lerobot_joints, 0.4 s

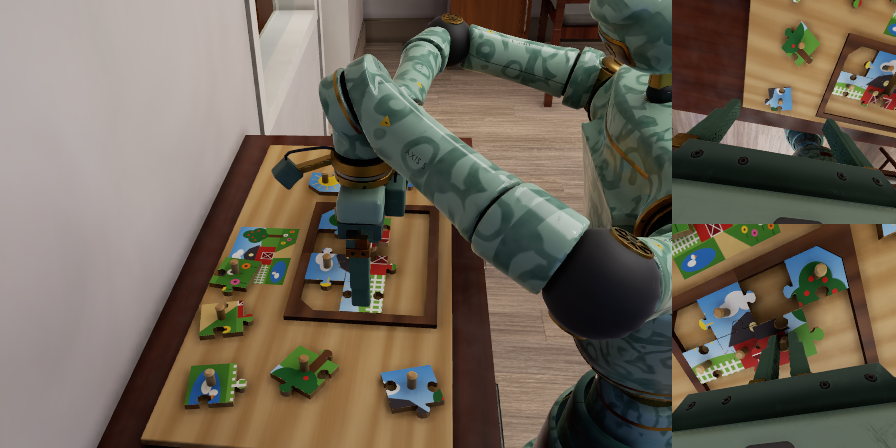R joints 113 18 -96 100 -124 104 58, 505 -38 987, 22 -3 -97, -14 -99 0, 13. L joints 142 50 -106 96 164 -130 92, 475 286 1151, 0 0 -100, 0 -100 0, 110. Torso joints 264. Base. Camera 399 927 1655, 14 -81 -57, -99 -14 -5
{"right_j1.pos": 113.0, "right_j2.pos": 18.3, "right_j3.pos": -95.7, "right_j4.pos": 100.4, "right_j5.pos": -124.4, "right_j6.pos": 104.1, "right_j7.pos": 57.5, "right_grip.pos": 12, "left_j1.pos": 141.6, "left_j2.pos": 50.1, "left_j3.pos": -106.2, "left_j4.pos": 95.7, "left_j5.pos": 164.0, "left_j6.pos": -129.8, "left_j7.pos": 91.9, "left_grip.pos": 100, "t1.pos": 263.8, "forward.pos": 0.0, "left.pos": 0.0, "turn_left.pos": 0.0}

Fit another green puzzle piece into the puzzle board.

{"right_j1.pos": 111.7, "right_j2.pos": 18.3, "right_j3.pos": -96.2, "right_j4.pos": 100.9, "right_j5.pos": -125.3, "right_j6.pos": 103.1, "right_j7.pos": 58.4, "right_grip.pos": 0, "left_j1.pos": 141.6, "left_j2.pos": 50.2, "left_j3.pos": -106.2, "left_j4.pos": 95.7, "left_j5.pos": 164.0, "left_j6.pos": -129.8, "left_j7.pos": 91.9, "left_grip.pos": 100, "t1.pos": 263.9, "forward.pos": 0.0, "left.pos": 0.1, "turn_left.pos": 0.0}
